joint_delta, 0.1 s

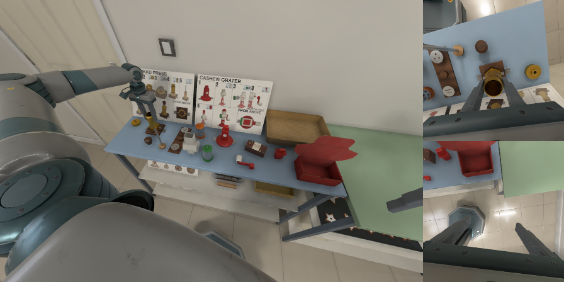R joints 87 72 -66 132 -76 106 -118, 416 -369 282, 0 0 -100, 0 -100 0, 128. L joints 87 80 -99 87 90 -78 -162, 506 651 97, 0 0 -100, -19 98 0, 50. Torso joints 740. Base. Head 29 50. Camera 121 38 641, 56 31 -77, 48 -88 0

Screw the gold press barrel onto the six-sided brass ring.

L498499503500500498450498 B500500500
